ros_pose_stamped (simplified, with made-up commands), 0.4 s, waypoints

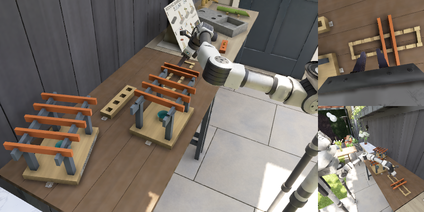R 854 -124 126, 43 7 -90, 15 -99 0, 31. Camera 304 932 828, 41 -64 -65, -82 -57 4
pose: {position: {x: 0.8542, y: -0.1242, z: 0.1256}, orientation: {x: -0.972, y: -0.072, z: -0.221, w: 0.017}}
gripper: {position: 0.0308}

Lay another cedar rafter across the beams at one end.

pose: {position: {x: 0.8799, y: -0.1726, z: 0.0808}, orientation: {x: -0.972, y: -0.071, z: -0.223, w: 0.016}}
